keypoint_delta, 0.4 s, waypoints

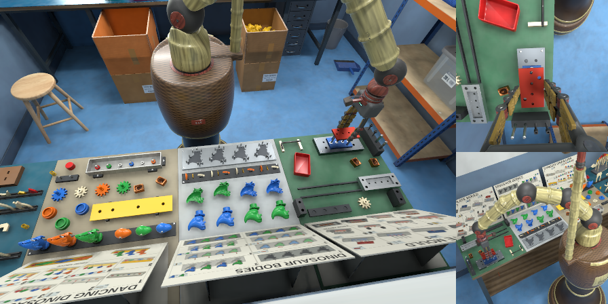R 500 697 587, 0 100 0, -14 0 99, 55. Base. Camera 800, 2 83 56, 100 -2 0

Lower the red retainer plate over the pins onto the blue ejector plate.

R500505500498500512501500490 B500500500
